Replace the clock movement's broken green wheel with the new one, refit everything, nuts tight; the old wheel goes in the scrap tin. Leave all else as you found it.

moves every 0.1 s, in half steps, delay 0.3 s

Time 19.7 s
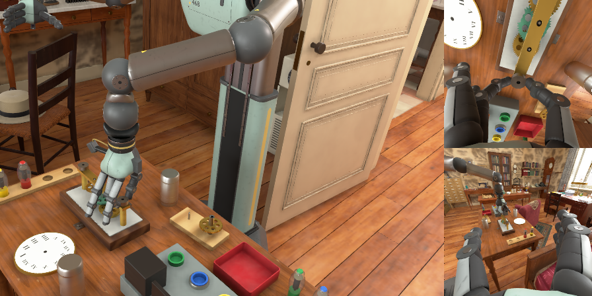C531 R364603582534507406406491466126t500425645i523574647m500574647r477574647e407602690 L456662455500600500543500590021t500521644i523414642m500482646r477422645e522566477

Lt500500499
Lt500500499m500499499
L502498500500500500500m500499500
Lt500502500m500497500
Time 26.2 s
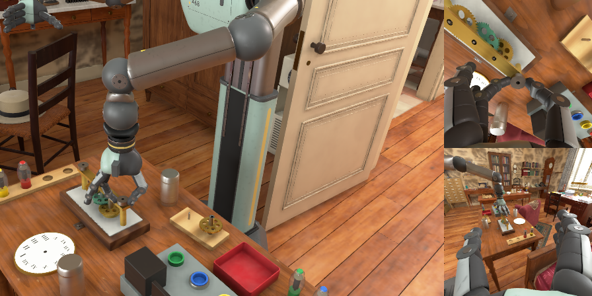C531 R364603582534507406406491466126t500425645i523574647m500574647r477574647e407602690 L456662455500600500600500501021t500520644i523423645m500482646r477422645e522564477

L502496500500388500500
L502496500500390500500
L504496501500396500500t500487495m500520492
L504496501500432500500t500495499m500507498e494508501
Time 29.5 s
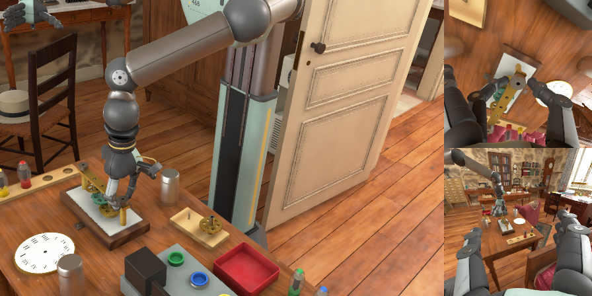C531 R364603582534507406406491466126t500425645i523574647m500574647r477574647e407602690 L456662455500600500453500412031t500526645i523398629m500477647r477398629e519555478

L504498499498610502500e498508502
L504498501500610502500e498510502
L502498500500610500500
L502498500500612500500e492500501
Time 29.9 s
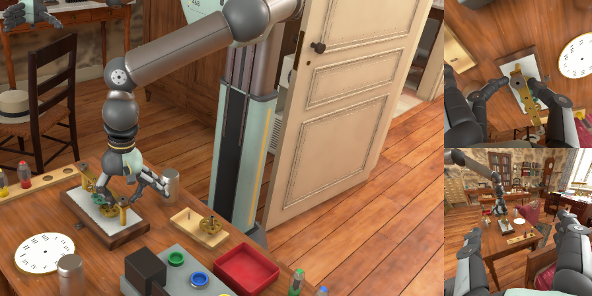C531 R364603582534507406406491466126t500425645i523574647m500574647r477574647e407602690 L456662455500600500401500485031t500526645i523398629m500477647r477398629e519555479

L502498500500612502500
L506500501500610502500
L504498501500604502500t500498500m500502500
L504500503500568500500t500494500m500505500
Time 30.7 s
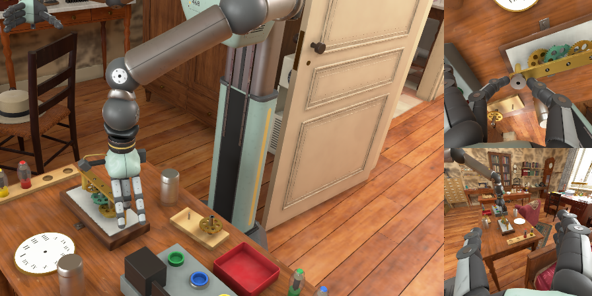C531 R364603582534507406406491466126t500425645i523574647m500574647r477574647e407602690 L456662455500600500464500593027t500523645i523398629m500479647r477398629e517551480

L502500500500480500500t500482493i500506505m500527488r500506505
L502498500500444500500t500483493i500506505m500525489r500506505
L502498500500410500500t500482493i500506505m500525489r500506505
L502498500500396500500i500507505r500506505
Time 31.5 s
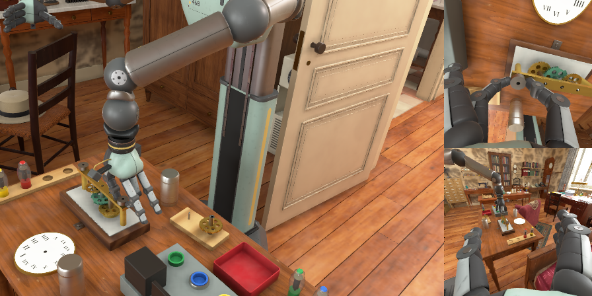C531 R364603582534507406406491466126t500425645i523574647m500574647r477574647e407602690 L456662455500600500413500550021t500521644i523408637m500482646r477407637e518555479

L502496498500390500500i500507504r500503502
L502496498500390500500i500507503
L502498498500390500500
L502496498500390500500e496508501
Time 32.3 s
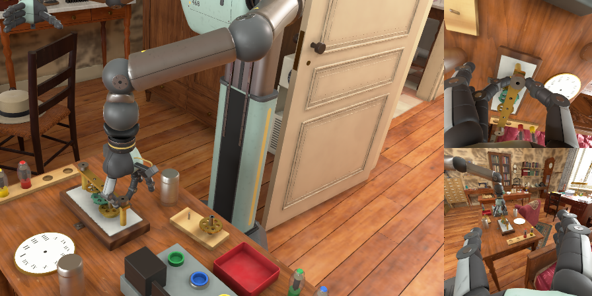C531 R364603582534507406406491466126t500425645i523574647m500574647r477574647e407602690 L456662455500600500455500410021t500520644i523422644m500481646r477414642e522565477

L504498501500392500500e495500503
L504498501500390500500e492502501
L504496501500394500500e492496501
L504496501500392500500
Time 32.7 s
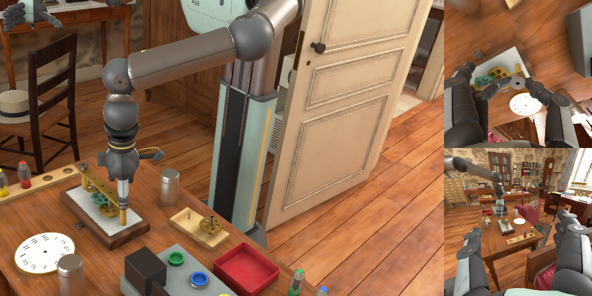C531 R364603582534507406407491466126t500425645i523574647m500574647r477574647e407601690 L456662455500600500535500406021t500520644i523422644m500481646r477414642e522565477

L504498501500390500500e492502501
L504498501502392500500
L502496502502390500500e493500503
L502498500500390500500e493502503
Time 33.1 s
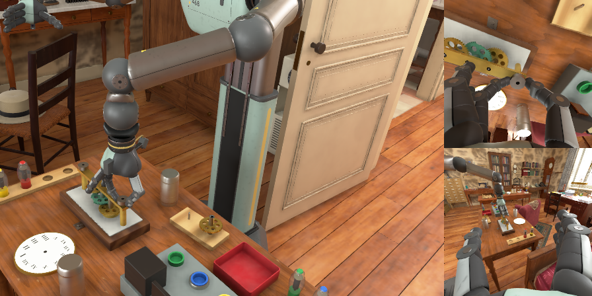C531 R364603582534507406406491466126t500425645i523574647m500574647r477574647e407602690 L456662455500600500592500460021t500520644i523422644m500481646r477414642e522565477

L502498500500390500500e493494503
L502496502500392500500
L502496500500390500500e490500500
L502498500502392500500
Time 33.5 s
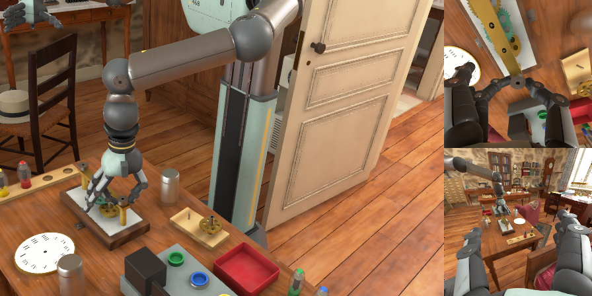C531 R364603582534507406407491466126t500425645i523574647m500574647r477574647e407601690 L456662455500600500587500548021t500520644i523422644m500481646r477414642e522565477

L502496500500398500500t500487495i500501501m500520492r500499500
L502498500500430500500t500496499i500501500m500507498
L502498500500468500500t500501500i500500499m500499500
L502498500500490500500i500499500r500501500
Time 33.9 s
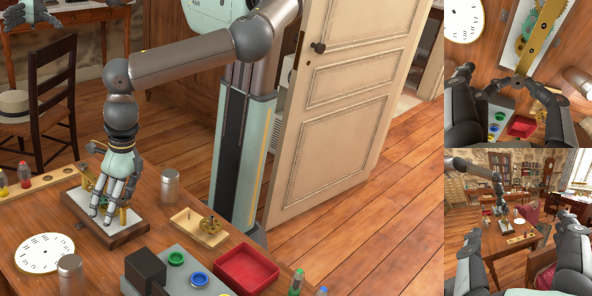C531 R364603582534507406406491466126t500425645i523574647m500574647r477574647e407602690 L456662455500600500535500594021t500520644i523422644m500481646r477414642e522565477

L502498500500496500500i500499500m500499500
Lt500500499m500499500r500498499
Lt500502500i500499499m500497500r500495497
Li500499499r500495497
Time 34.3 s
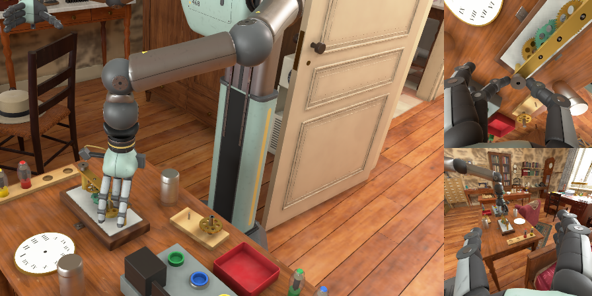C531 R364603582534507406406491466126t500425645i523574647m500574647r477574647e407602690 L456662455500600500512500599025t500522645i523421644m500480647r477416643e522567477

Lt500502500
L504498501500508500500
L504500503500546500500i500494497r500496497e491486503
L504500503500586502500i500489494r500489492
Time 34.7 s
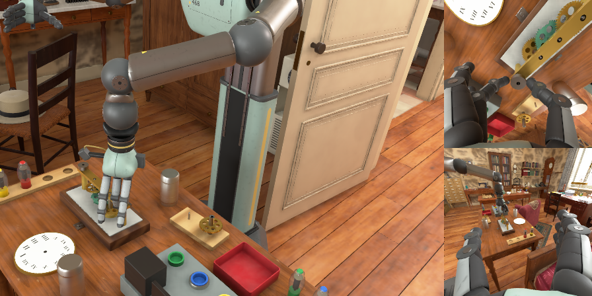C531 R364603582534507406406491466126t500425645i523574647m500574647r477574647e407602690 L456662455500600500512500599029t500524645i523421644m500477647r477415642e522567477

L504498501500606502500i500483490
L504498501500610500500t500501500i500487492
L502498500500612500500i500491494r500487490e481476503
L504500501500610500500i500493495
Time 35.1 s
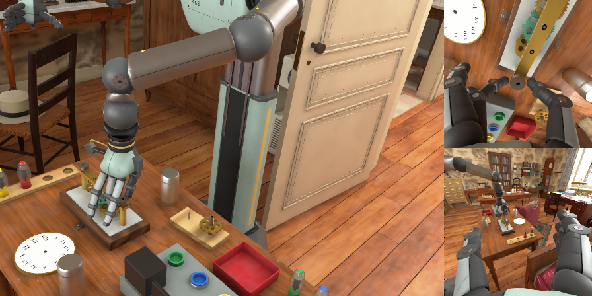C531 R364603582534507406406491466126t500425645i523574647m500574647r477574647e407601690 L456662455500600500552500586030t500525645i523414640m500477647r477412641e522565477

L504498501500610500500i500494495
L504498503500608500500r500496496
L504498501500610502500r500497497e487474506
L504498501500610502500r500497497e489484506
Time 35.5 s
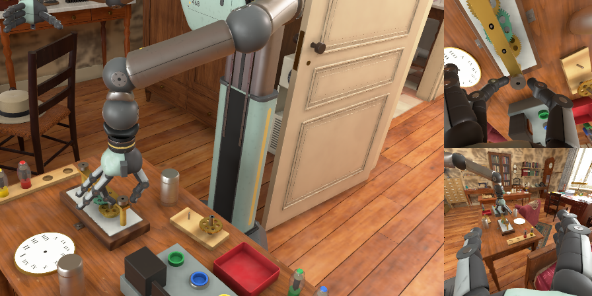C531 R364603582534507406406491466126t500425645i523574647m500574647r477574647e407602690 L456662455500600500600500510031t500526645i523400631m500477647r477400632e520559478

Re497496495 L502498500500612500500
L502500500500610500500e490498502
L502498498500608502500e498508500
L506504501500610500500r500496496e498508498
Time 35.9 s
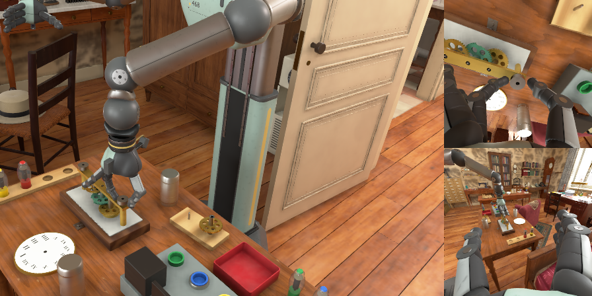C531 R364603582534507406406491466126t500425645i523574647m500574647r477574647e407602690 L456662455500600500581500441031t500526645i523398629m500477647r477400632e519555478

L504496499500612502500e498502500
L502498500500610500500e494508501
L504498501500610500500
L502498500500610502500e496502501
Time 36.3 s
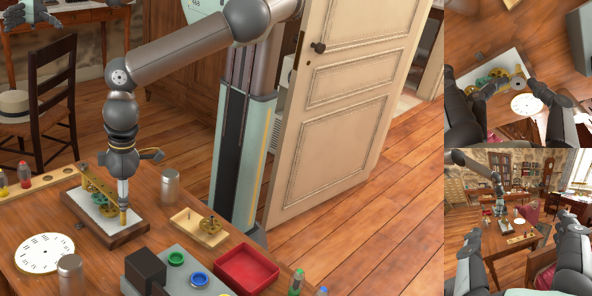C531 R364603582534507406406491466126t500425645i523574647m500574647r477574647e407601690 L456662455500600500502500400031t500526645i523398629m500477647r477400631e519555478

L502496498500608502500e498504500
L506502501500610500500e494506501
L502500500500610502500e493504503
L500496500500610502500e493502503
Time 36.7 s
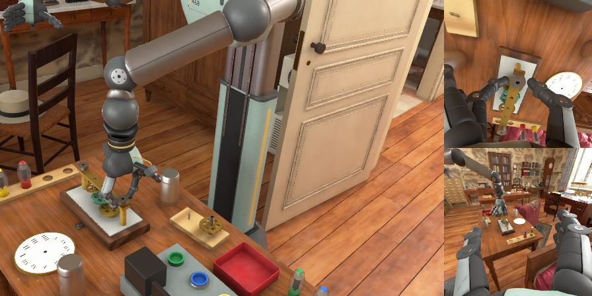C531 R364603582534507406406491466126t500425645i523574647m500574647r477574647e407601690 L456661455500600500435500424031t500526645i523398629m500477647r477400631e519555479

L502498500500610502500e496504501
L504498501500610502500e498504500
L504498499500610502500e496502501
L504500501500612502500
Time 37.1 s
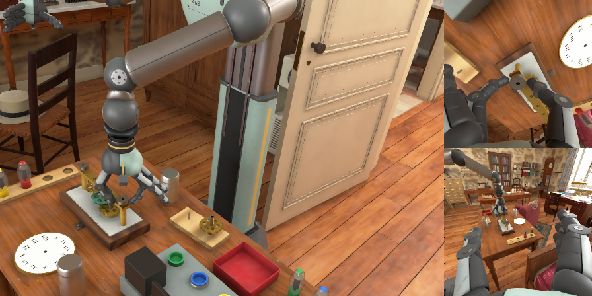C531 R364603582534507406406491466126t500425645i523574647m500574647r477574647e407602690 L456662455500600500400500495031t500526645i523398629m500477647r477400631e518555479

L504500503500612500500
L502496500498606500500t500499500m500502500r500497498
L502498500500572502500t500495500m500505500
L504498501500532502500
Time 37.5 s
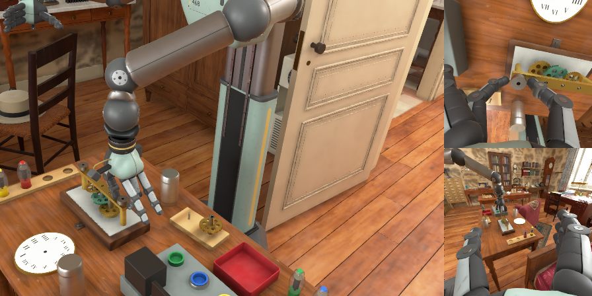C531 R364603582534507406406491466126t500425645i523574647m500574647r477574647e407602690 L456662455500600500428500570031t500526645i523398629m500477647r477400631e518554479

L506500499500508500500t500495500m500504500
L504500501500498500500t500499500m500503499
L502500500500492500500t500493497i500503503m500513495r500503503
L502498500500480500500t500486494i500505504m500522490r500506505
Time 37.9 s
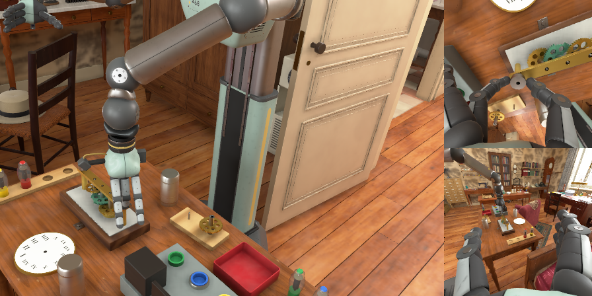C531 R364603582534507406406491466126t500425645i523574647m500574647r477574647e407602690 L456662455500600500465500594025t500522645i523398629m500480647r477398630e517551480

L504498501500446500500t500483493i500506505m500526488
L504498501500410500500i500506505m500525489r500506505
L502498500500394500500t500483494i500506505m500526489r500506505
L502498500500392500500i500507505m500525489r500507505
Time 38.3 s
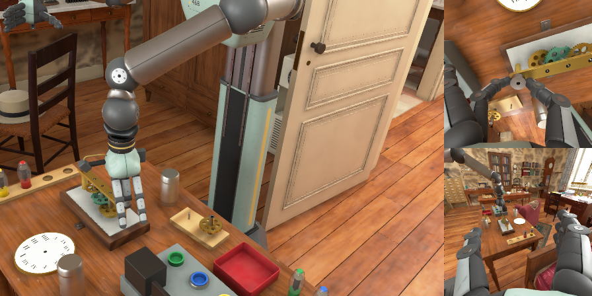C531 R364603582534507406406491466126t500425645i523574647m500574647r477574647e407602690 L456662455500600500447500585021t500521644i523402633m500482646r477402633e517552479

L502496498500392500500i500507504r500507505
L502498498500390500500i500507504
L502498498500392500500i500507504r500505503
L502496498500394500500i500507504r500503502
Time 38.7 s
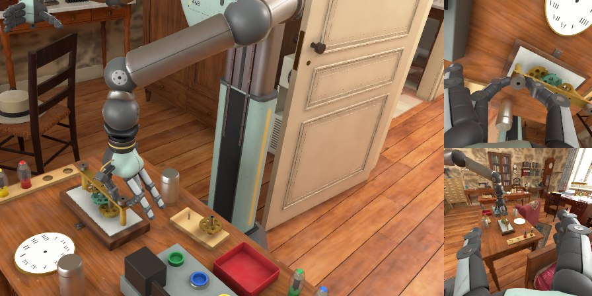C531 R364603582534507406406491466126t500425645i523574647m500574647r477574647e407602690 L456662455500600500402500521021t500521644i523409638m500482646r477409639e520558478

L502498498500392500500i500507504r500503502
L502498498500390500500i500507503r500503501
L502496498500392500500t500484494r500501500e494510501
L504498499500392500500e494502501
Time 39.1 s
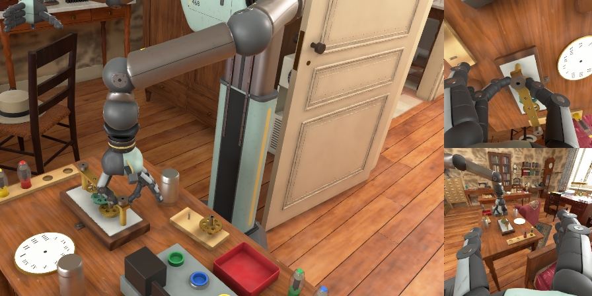C531 R364603582534507406406491466126t500425645i523574647m500574647r477574647e407602690 L456662455500600500412500452021t500520644i523416642m500481646r477413641e521562477

L504498499500390500500i500501501m500526488r500503502e494500501
L504498499500390500500e494504501
L504498501500390500500e492500501
L504498501500392500500e495494503
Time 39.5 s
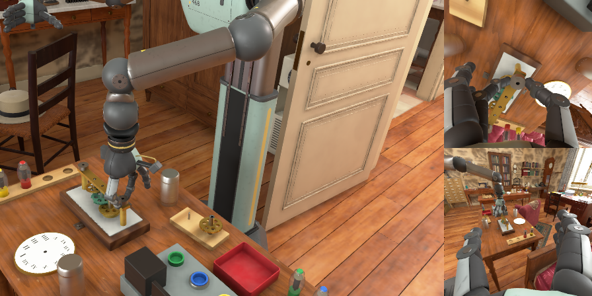C531 R364603582534507406406491466126t500425645i523574647m500574647r477574647e407602690 L456662455500600500474500403021t500520644i523422645m500481646r477415642e522565477

L504498501500390500500r500499499
L504498501500390500500e492504501
L504498501502392500500e495498503
L504498501500390500500r500502500e493494503
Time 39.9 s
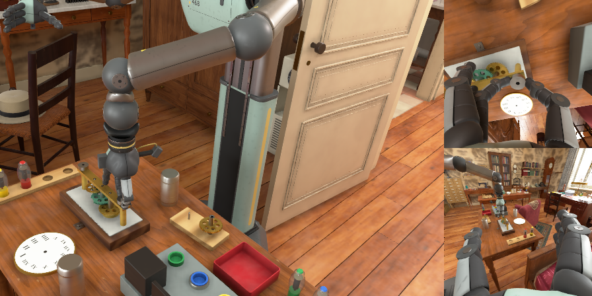C531 R364603582534507406406491466126t500425645i523574647m500574647r477574647e407602690 L456662455500600500553500415021t500520644i523422645m500481646r477418644e522564477

L504498501500392500500
L504498501500390500500r500504502e494506501
L504498501502390500500e495498503
L504498501500392500500e490498500
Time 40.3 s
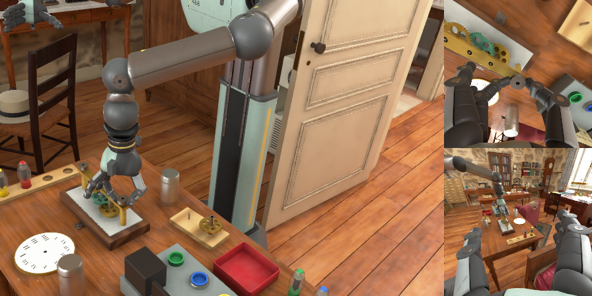C531 R364603582534507406406491466126t500425645i523574647m500574647r477574647e407602690 L456662455500600500598500479021t500520644i523422645m500481646r477419644e522564477

L504498501500390500500e494502501
L504498501500392500500e492502501
L502498500500390500500
L502496500500398500500t500488495m500520492
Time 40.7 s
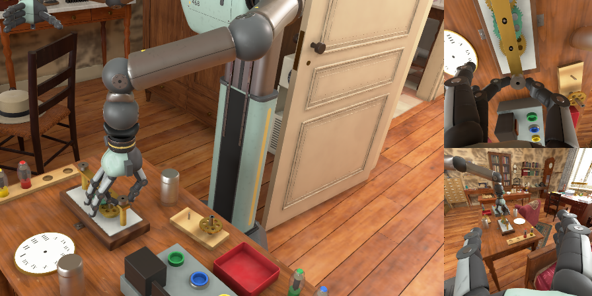C531 R364603582534507406406491466126t500425645i523574647m500574647r477574647e407602690 L456662455500600500582500557021t500520644i523422645m500481646r477421645e522564477

L504498501500432500500t500496499m500507498
L504498501500470500500t500501500m500499500
L504498501500490500500
Lm500499500
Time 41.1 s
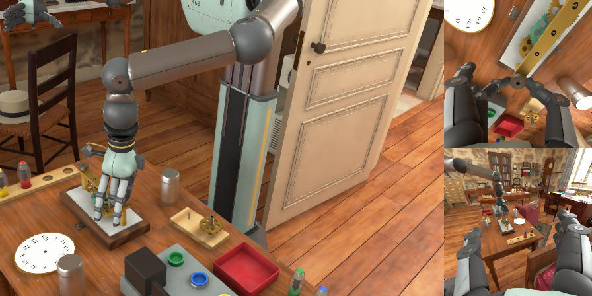C531 R364603582534507406406491466126t500425645i523574647m500574647r477574647e407602690 L456662455500600500520500598021t500520644i523422645m500481646r477422645e522566477

L502498500t500501500
Lt500502500m500498500
Lt500502500
Lt500502500
L504498501500506502500i500497499r500497498
L504498501500542502500i500487493m500499500r500487492
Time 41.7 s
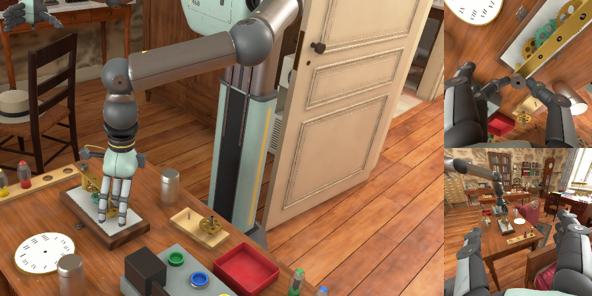C531 R364603582534507406406491466126t500425645i523574647m500574647r477574647e407602690 L456662455501600500512500599028t500524645i523422645m500478647r477422645e522567477

L504498501500580500500i500485491m500499500r500483490e490482502
L502498502500598500500t500501500i500486492r500486492
L502498502500604500500i500487491m500499500r500489492
L504500501500602500500i500490492r500492493e487480504
L504500501500602500500i500493494r500493494
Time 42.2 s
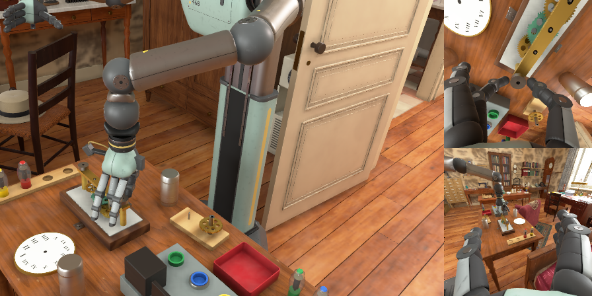C531 R364603582534507406406491466126t500425645i523574647m500574647r477574647e407602690 L456662455500600500541500591030t500525645i523413641m500477647r477412640e522566477

L502498500500602502500
L504498501500604500500i500497498
L504498501500602500500i500496496e485478506
L502498502500602500500i500497497
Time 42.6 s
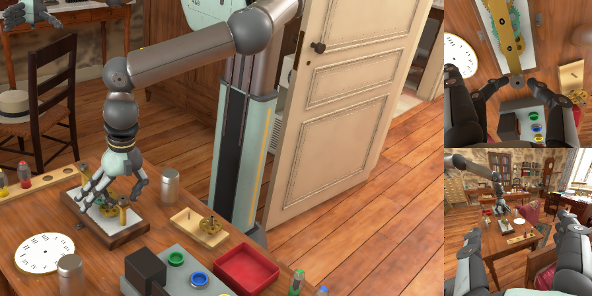C531 R364603582534507406406491466126t500425645i523574647m500574647r477574647e407601690 L456661455500600500593500537031t500525645i523401632m500476647r477400631e521561478

L502498500500604502500
L502498500502602502500e491490503
L504500499500602500500e491502503
L504498499500600500500e494504501
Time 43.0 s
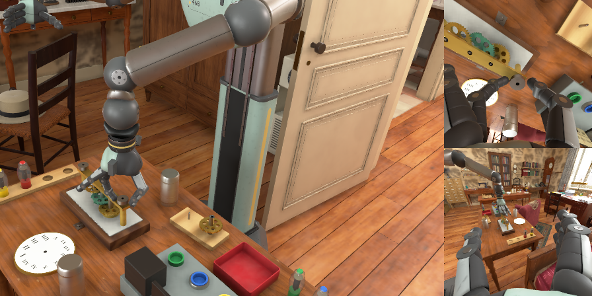C531 R364603582534507406406491466126t500425645i523574647m500574647r477574647e407602690 L456661455500600500592499462032t500526645i523398630m500476647r477397629e519556478

L504498501500604500500e496502499
L502496500500600502500e498506500
L502498500500604502500
L504500501500602502500e496502501
